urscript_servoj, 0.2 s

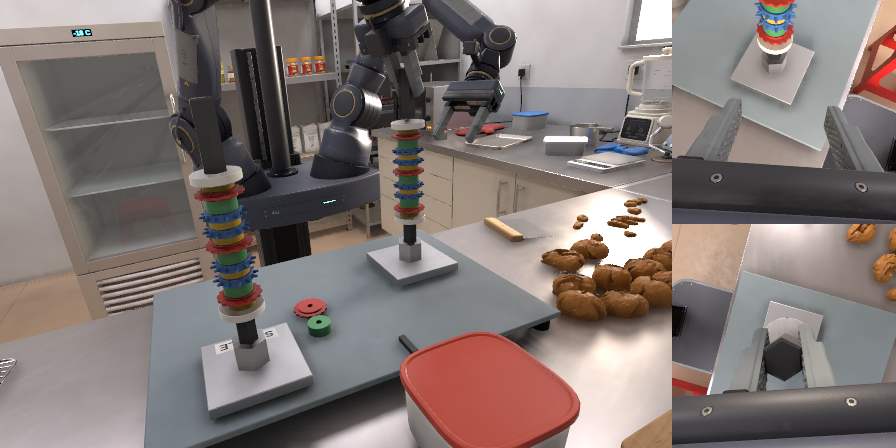R joints -31 44 9 60 2 81 109, 467 122 1167, -15 40 -90, 94 34 0, 23. L joints 32 9 2 111 30 63 63, 395 270 1059, 24 -67 -71, -94 -34 0, 67. Torso joints 552. Base. Camera 1092 -259 1213, -88 32 -36, 37 92 -8
servoj([-0.5333, 0.7652, 0.1649, 1.0491, 0.0282, 1.4093, 1.8965]) # right
rq_move(201) # right
servoj([0.5611, 0.1504, 0.0354, 1.9287, 0.5248, 1.1042, 1.0931]) # left
rq_move(99) # left
set_torso([0.552])
set_base([0.000, 0.000, 0.0000])

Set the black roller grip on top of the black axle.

servoj([-0.5344, 0.7637, 0.1643, 1.0509, 0.0274, 1.4100, 1.8974]) # right
rq_move(162) # right
set_base([0.000, 0.000, 0.0001])
